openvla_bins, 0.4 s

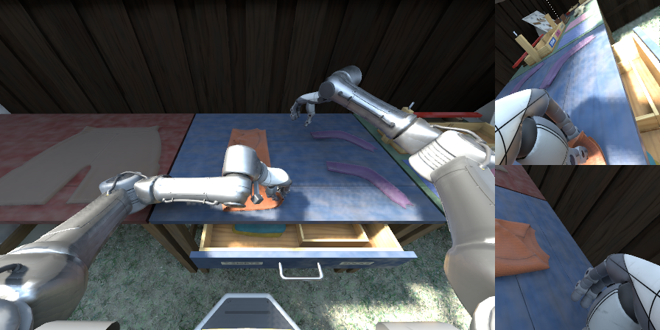R 237 -201 745, -3 67 74, -57 -62 54, 49, tips 13 18 134, 25 83 135, 6 84 135, -11 84 131. L 100 112 566, 6 69 72, -92 32 -23, 0, tips 19 -50 131, 20 -64 135, 5 -60 134, -11 -57 131. Base. Head 0 45. Camera 1301, 0 -70 -71

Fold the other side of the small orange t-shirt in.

128 128 128 128 128 128 121 128 128 128 128 128 128 128 128 128 128 128 128 125 120 114 136 162 128 0 128 128 128 128 128 128 128 128 128 128 128 128 128 128 128 128 128
